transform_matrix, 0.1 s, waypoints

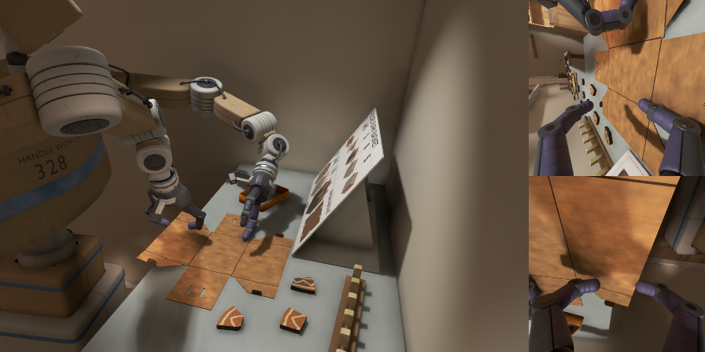R 333 29 20, 7 34 -94, -99 9 -4, 46, tips 0 -30 130, 0 33 132. L 492 8 44, -18 -82 -54, 0 55 -83, 65, tips 0 39 143, 0 -42 144. Base. Camera 576 -675 495, -6 91 -41, 99 9 6
right matrix: -0.071 -0.995 0.073 0.333 -0.936 0.092 0.340 0.029 -0.345 -0.044 -0.938 0.020; gripper: 0.046; thumb: 0.000 -0.030 0.130; index: 0.000 0.033 0.132
left matrix: -0.983 0.000 -0.182 0.492 0.152 0.551 -0.820 0.008 0.101 -0.834 -0.542 0.044; gripper: 0.065; thumb: 0.000 0.039 0.143; index: 0.000 -0.042 0.144
base: 0.000 0.000 0.000

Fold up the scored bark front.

right matrix: -0.075 -0.994 0.075 0.338 -0.938 0.095 0.334 0.029 -0.339 -0.045 -0.940 0.032; gripper: 0.032; index: 0.000 0.025 0.129
left matrix: -0.983 -0.003 -0.184 0.491 0.152 0.553 -0.819 0.008 0.105 -0.833 -0.543 0.040; gripper: 0.078; thumb: 0.000 0.052 0.144
base: 0.000 0.000 0.001
